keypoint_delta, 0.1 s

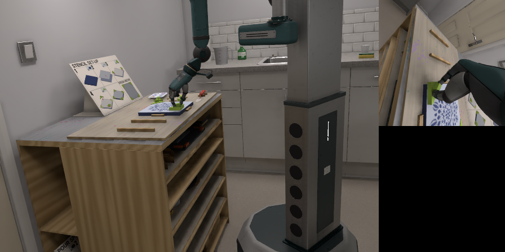R -80 309 1438, -16 94 30, -86 2 -51, 9, tips 15 30 124, 15 63 126, 7 44 66. Base. Camera 1227, -3 28 96, 100 9 0

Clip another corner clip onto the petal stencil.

R500501500492499495507499504t500503500i500496499m500500500 B500500500
